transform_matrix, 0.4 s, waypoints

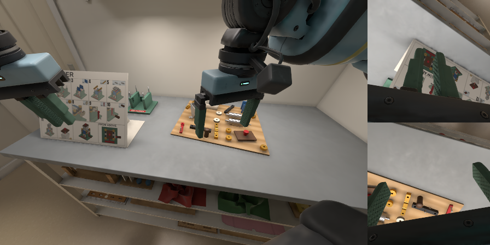R 391 -185 222, 0 0 -100, 0 100 0, 110. L 502 152 244, 17 -9 -98, 13 99 -7, 14. Base. Head -19 37. Camera 212 -28 398, 76 -26 -60, -32 -95 0
right matrix: -1.000 0.001 0.000 0.391 0.001 1.000 0.000 -0.185 0.000 0.000 -1.000 0.222; gripper: 0.110
left matrix: -0.977 0.133 0.166 0.502 0.119 0.989 -0.089 0.152 -0.176 -0.067 -0.982 0.244; gripper: 0.014
base: 0.000 0.000 0.000
head: -0.328 0.647

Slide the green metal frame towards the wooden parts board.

right matrix: -1.000 0.000 0.000 0.391 0.000 1.000 0.000 -0.185 0.000 0.000 -1.000 0.222
left matrix: -0.859 0.318 0.401 0.581 0.252 0.945 -0.209 0.089 -0.446 -0.078 -0.892 0.189; gripper: 0.000
